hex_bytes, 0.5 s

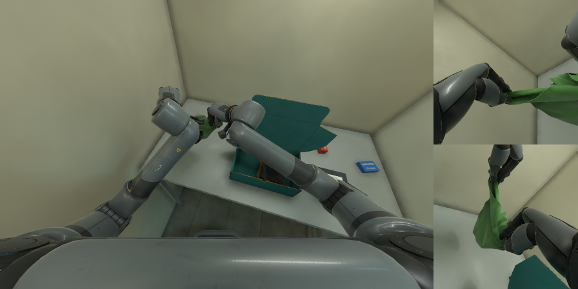R -15 445 427, -18 95 23, -58 -30 76, 0, tips 16 37 124, 24 50 125, 6 48 124, -14 43 56. L -171 371 444, -31 85 43, 9 48 -88, 0, tips 14 -40 124, 24 -52 125, 6 -50 125, -13 -48 121. Base. Head 0 54. Camera 678, 0 81 58, 100 0 0

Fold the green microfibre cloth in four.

7FB7F780E800800800FFF8008008008008008008008008008008008007F77F47F78067C280DFF5800800800800800800800800800800800800800800800800800
